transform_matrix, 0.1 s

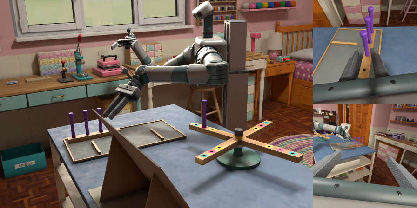R 618 -166 292, 13 99 -10, 99 -13 -6, 128. L 570 706 97, 60 55 -58, 68 -74 0, 32. Base. Camera 292 2027 548, 5 -95 -29, -100 -4 -4
right matrix: 0.068 0.989 0.128 0.618 0.093 -0.134 0.987 -0.166 0.993 -0.055 -0.102 0.292; gripper: 0.128
left matrix: 0.425 0.678 0.600 0.570 0.389 -0.735 0.555 0.706 0.817 -0.003 -0.577 0.097; gripper: 0.032
base: 0.000 0.000 0.000

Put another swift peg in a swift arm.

right matrix: 0.066 0.990 0.128 0.617 0.093 -0.134 0.987 -0.166 0.993 -0.054 -0.101 0.292
left matrix: 0.427 0.667 0.611 0.573 0.382 -0.745 0.547 0.703 0.820 0.000 -0.573 0.096
base: 0.000 0.000 -0.001
